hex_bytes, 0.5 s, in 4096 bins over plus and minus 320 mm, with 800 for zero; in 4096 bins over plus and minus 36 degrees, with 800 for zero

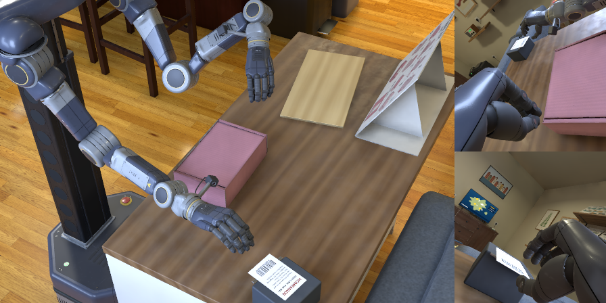R -9 1219 995, 60 58 -56, 42 -82 -39, 24, tips 15 27 124, 21 67 125, 4 66 125, -13 67 122, -28 69 109. L 29 1146 1467, -1 97 -24, 2 24 97, 0, tips 14 -42 124, 21 -50 125, 4 -50 125, -12 -51 122, -27 -53 109. Base. Camera 1320, -3 68 74, 100 4 0

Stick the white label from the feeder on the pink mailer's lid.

7FC80F805800800800BE9800800800800800800800800800800800800800800800800800800800800800FFF800800800800800800800806800800800800800800800800800800
